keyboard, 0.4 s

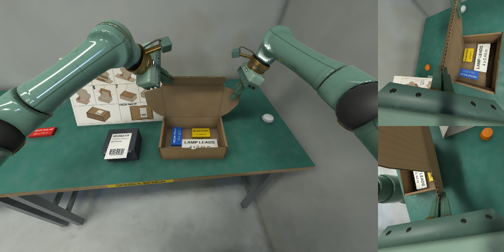R 170 360 495, -42 91 0, 0 0 100, 2. L -66 269 461, 46 70 54, 1 61 -80, 2. Base. Head 0 47. Camera 1351, 0 73 68, 100 0 0

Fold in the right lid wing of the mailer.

R> x2 L> f11 s10 i17 x2
